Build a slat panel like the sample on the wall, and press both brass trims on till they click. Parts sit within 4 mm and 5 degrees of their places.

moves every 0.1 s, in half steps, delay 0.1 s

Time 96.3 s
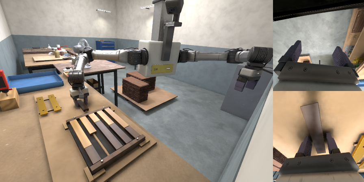C524 R416603420501600500425501434046e404536498 L650558404500600500408500461094e682524478

hold
hold
R500500500500500500464
hold
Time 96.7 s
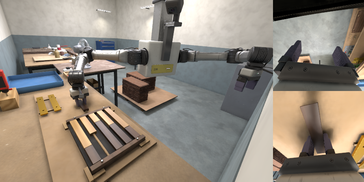C524 R416603420501600500425501434030e404536498 L650558404500600500408500461094e682524478

hold
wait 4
R500486500
R500470497
R508448487
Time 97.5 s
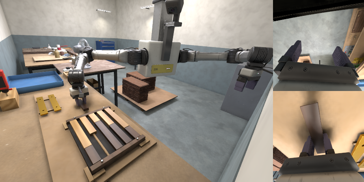C524 R416600420500600500425501434029e404536499 L650558404500600500408500461094e682524478

R519434469e496496478
R536444444e494502448
R551464424499500498500e494502420
R557482412496500498500e499502407
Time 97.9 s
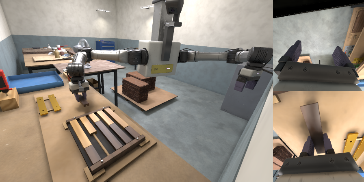C524 R425589407501600500425501434029e403535489 L650558404500600500408500461094e682524478

R559492410e504506403
R559498410
R559500410498500497500
R559500410
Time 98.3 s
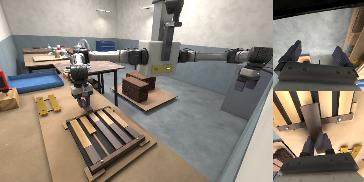C524 R437588388503600498424501435029e405535467 L650558404500600500408500461094e682524478

R559500410496500498500
R559500410
R559500410496500498500
R560500412
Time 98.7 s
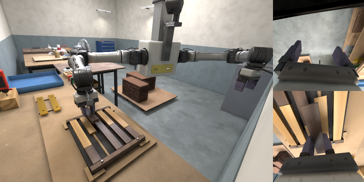C524 R450588369504600496424501435029e412535446 L650558404500600500408500461094e682524478

R560500412
R558502413499502498500
R555506416496502498500e554498421
R546512427e549496435
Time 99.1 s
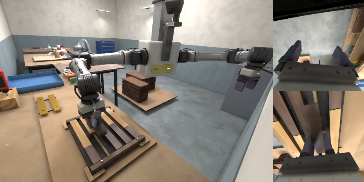C524 R460589353505600496424501435029e423536428 L650558404500600500408500461094e682523478

R537516441497500500500
R523520466
R511518485
hold
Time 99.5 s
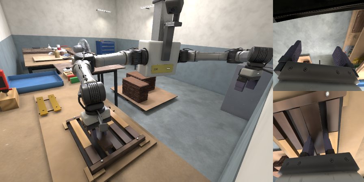C524 R466592344505600494424500435029e430536420 L650558404500600500408500461094e682523478

hold
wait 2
R500500500
R500502500
R499506498
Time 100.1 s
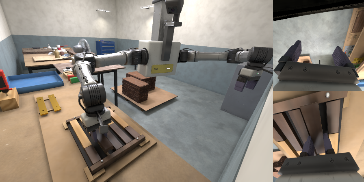C524 R466593344505600494424500435029e430536420 L650558404500600500408500461094e682523478

R497510500499498498500
R498514501
R500516500
R498514501
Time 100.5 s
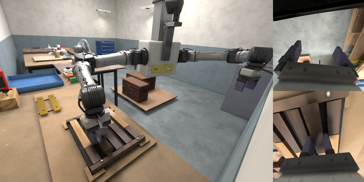C524 R466596344506600494425500434029e430537420 L650558404500600500408500461094e682523478

R497512502
R496514505505500504500
R500516503509500506500
R502514499507500507500
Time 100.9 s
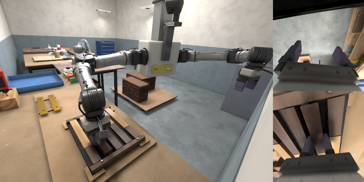C524 R465599344504600497424501434029e431538419 L650558404500600500408500461094e682523478

R502510499506500505500
R500506500505500504500
hold
hold
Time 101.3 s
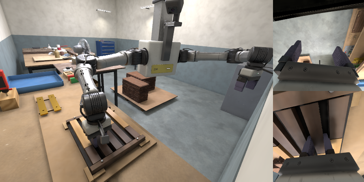C524 R465600344501600501424501435029e433538417 L650558404500600500408500461094e682523478

R498502501500500500510
R498502501500500500507
hold
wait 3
R502498499
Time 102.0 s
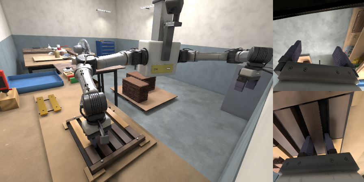C524 R465600344501600501424501435036e433538418 L650558404500600500408500461094e682523478

R500486500
R497468502
R479452518
R455446537500500500514
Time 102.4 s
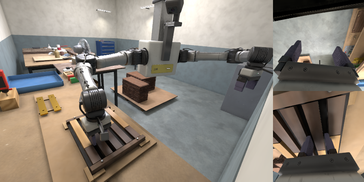C524 R464594346501600500424501434036e431537420 L650558404500600500408500461094e682523478

R432458557
R418476567
R414492572
R414498572
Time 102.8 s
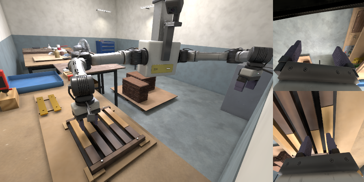C524 R448588359501600500424501435050e418535435 L650558404500600500408500461094e682524478

R414500572
R414500572
R414500572e463506586 Le500498500
R414500572
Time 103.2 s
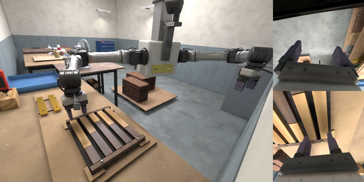C524 R429588375501600500424501435050e409535453 L650558404500600500408500461094e682523478

R414502572
R412502573501502502500
R412500573e484502581
R414500572e489506580
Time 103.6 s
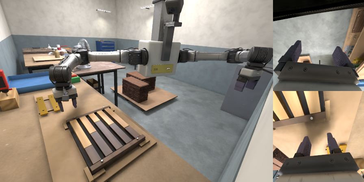C524 R408588392501600500424501435050e404536471 L650558404500600500408500461094e682523478

R414500572e492508575
R414500572
R414500572
R414500572498500501500
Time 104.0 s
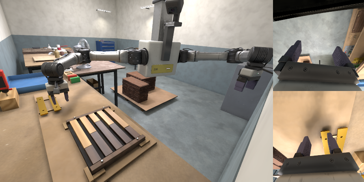C524 R392588406501600501424501435050e403536486 L650558404500600500408500461094e682523478

R414504572
R417510570e503504545
R429518559e502510530
R444526546e502512520
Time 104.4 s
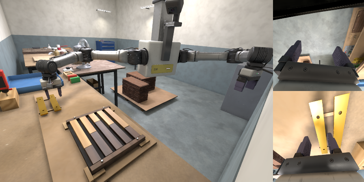C524 R375590420501600500424500435050e404537497 L650558404500600500408500461094e682523478

R466526527
R485524513
hold
R500504500
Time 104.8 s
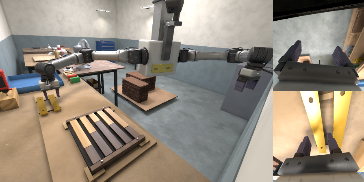C524 R370595425500600500424500435050e404538498 L650558404500600500408500461094e682523478

hold
hold
R499516498
R499530498
R500534500
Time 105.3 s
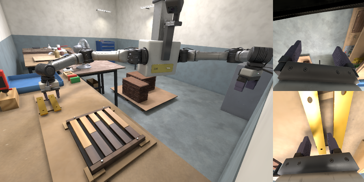C524 R370598424500600500424500435050e404539497 L650558404500600500408500461094e682523478

R502526499
R500516500
hold
hold
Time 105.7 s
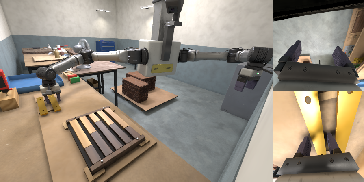C524 R370602424500600500424500435050e404540497 L650558404500600500408500461094e682523478

R500500500500500500460
R500500500500500500460
R500500500500500500460
hold
R500500500500500500460
R500500500500500500466
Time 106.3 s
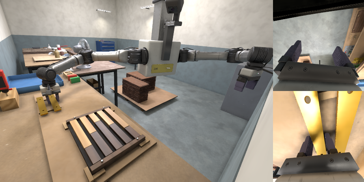C524 R370602424500600500424500435034e404540497 L650558404500600500408500461094e682523478

hold
hold
R500484500
R505466496
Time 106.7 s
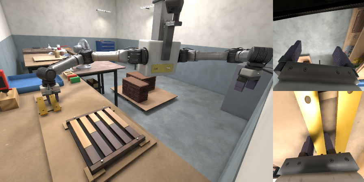C524 R370600424500600500424500435033e404540497 L650558404500600500408500461094e682523478

R521446485500506500500
R540438471502512499500
R564450451502518499500e498494480
R583472437500526500500
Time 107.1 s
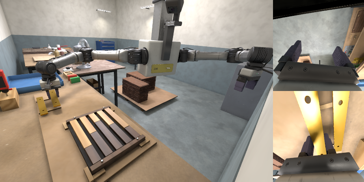C524 R381589416500600500417500444033e404536495 L650558404500600500408500461094e682523478

R592488433500530500500
R594496432500532500500
R594500432500534500500
R592500433500534500500e501502437
